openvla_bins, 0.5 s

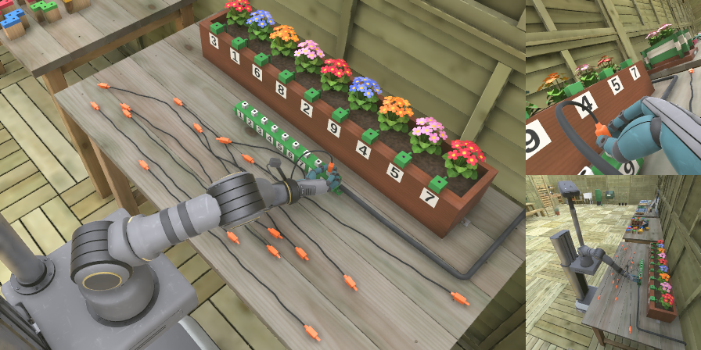R 171 -13 1235, 49 -51 71, 87 32 -37, 6, tips 20 33 103, 17 52 107, 4 52 105. Base. Camera 1035, 0 -61 -79

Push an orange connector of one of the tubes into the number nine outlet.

132 125 120 136 115 138 0 128 128 128 128 128 128 128 128 128 128 128 128
